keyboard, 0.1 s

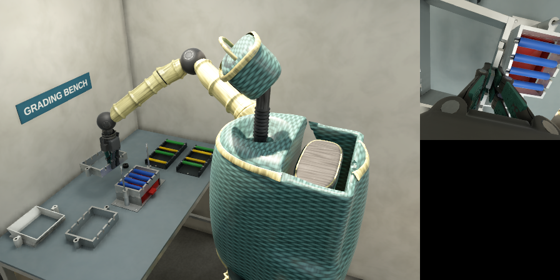R -482 931 1403, -1 100 0, 88 1 -48, 8. Base. Camera 1084, 0 50 87, 100 1 0

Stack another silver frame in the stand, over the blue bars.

> d14 r18 s3 q1 x8
